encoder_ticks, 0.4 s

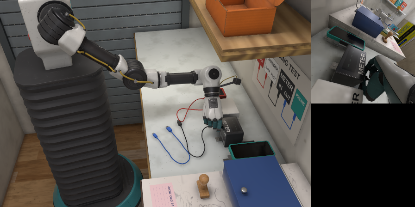R joints 42 6 42 -36 -91 111, 542 -410 37, 9 -10 -99, -37 -93 6, 2, tips 16 34 107, 19 57 108, 6 45 62, -10 43 56, -22 42 51. Torso joints 439. Base. Camera 83 -1204 907, 19 75 -63, 96 -28 -4
2524,2115,2526,1640,1011,3313,2,16,34,107,19,57,108,6,45,62,-10,43,56,-22,42,51,439,0,0,2048

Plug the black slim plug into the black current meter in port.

2533,2118,2513,1639,1027,3302,0,21,52,97,23,40,96,6,44,63,-10,43,56,-21,41,51,439,0,0,2048
